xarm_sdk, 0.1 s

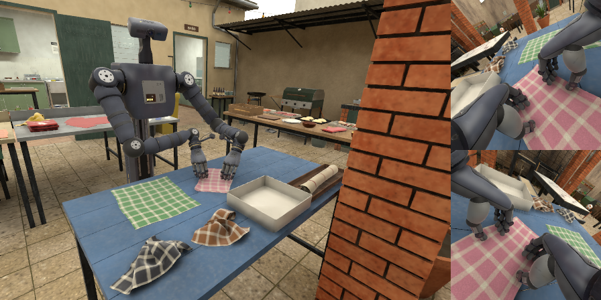R 412 97 26, 14 12 -98, 85 -53 5, 30, tips 15 24 125, 21 70 125, 4 69 125, -13 70 122, -27 72 109. L 491 168 24, -13 -12 -98, -44 90 -5, 30, tips 15 -24 124, 21 -70 126, 4 -69 125, -13 -70 122, -27 -72 110. Base. Camera 1220 -620 529, -65 69 -32, 72 69 4
right.set_servo_cartesian([411.7, 97.5, 26.2, 177.1, -10.2, 58.7])
right.set_gripper_position(269)
right.move_thumb(14.6, 24.0, 124.5)
right.move_index(20.9, 69.7, 125.3)
right.move_middle(3.9, 68.9, 125.0)
right.move_ring(-12.5, 70.1, 121.6)
right.move_little(-27.5, 72.2, 109.0)
left.set_servo_cartesian([490.5, 167.6, 24.5, -177.1, -10.0, -154.3])
left.set_gripper_position(266)
left.move_thumb(14.8, -24.4, 124.1)
left.move_index(21.1, -69.7, 125.7)
left.move_middle(3.9, -69.2, 125.3)
left.move_ring(-12.7, -70.2, 121.7)
left.move_little(-27.2, -72.0, 109.5)
base.move(0.0, 0.0, 0.0)

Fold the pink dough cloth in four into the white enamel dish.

right.set_servo_cartesian([411.9, 97.5, 19.0, 177.1, -10.2, 58.7])
right.set_gripper_position(270)
right.move_thumb(14.8, 23.7, 123.8)
right.move_index(20.9, 69.8, 125.3)
right.move_middle(3.9, 69.0, 124.9)
right.move_ring(-12.5, 70.2, 121.6)
right.move_little(-27.4, 72.3, 109.0)
left.set_servo_cartesian([490.2, 166.8, 19.5, -177.1, -10.0, -154.3])
left.set_gripper_position(267)
left.move_thumb(14.9, -24.2, 124.1)
left.move_index(21.1, -69.8, 125.6)
left.move_middle(3.9, -69.3, 125.3)
left.move_ring(-12.6, -70.3, 121.7)
left.move_little(-27.2, -72.1, 109.5)
base.move(0.2, 0.0, 0.0)
